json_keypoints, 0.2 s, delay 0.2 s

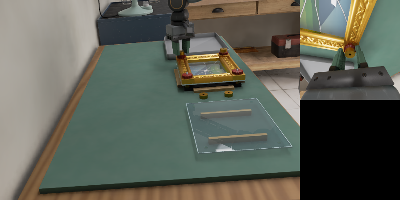R 625 -25 90, 0 0 -100, 75 66 0, 31. Base. Camera 362 1163 448, 30 -86 -42, -95 -29 -8
{"arm": {"points": [624.4, -25.0, 210.0, 605.7, -41.5, 89.9, 643.7, -8.1, 90.1]}, "base": [0.0, 0.0, 0.000]}

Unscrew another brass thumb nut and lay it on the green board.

{"arm": {"points": [624.4, -24.6, 209.9, 600.2, -18.7, 89.9, 649.3, -30.8, 90.0]}, "base": [0.1, 0.0, 0.000]}
